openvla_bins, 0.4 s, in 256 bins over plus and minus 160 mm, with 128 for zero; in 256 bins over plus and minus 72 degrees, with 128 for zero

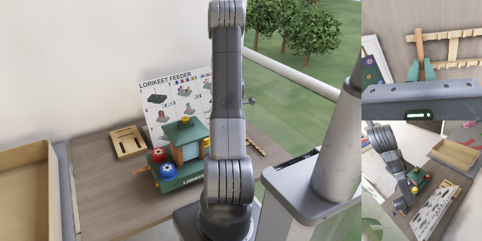R 235 53 1140, 6 82 57, 38 51 -77, 11. Base. Camera 738, -6 -82 -57

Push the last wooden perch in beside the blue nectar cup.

79 86 104 128 127 127 0 128 128 128
